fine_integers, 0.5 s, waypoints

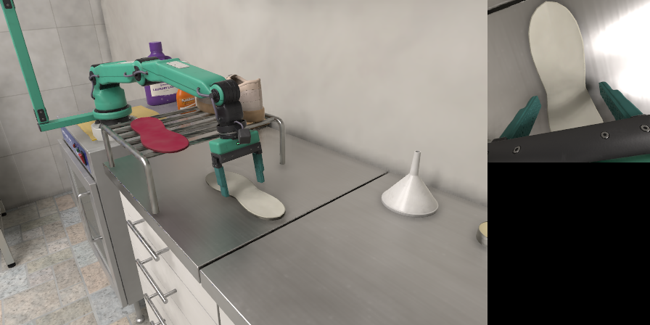R 716 83 29, 19 2 -98, -4 -100 -3, 92. Camera 1320 -330 426, -75 52 -42, 59 81 -5
71611,8297,2898,-30997,706,-2993,9178

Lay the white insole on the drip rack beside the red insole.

71893,8857,1199,-30911,1035,-3318,9178
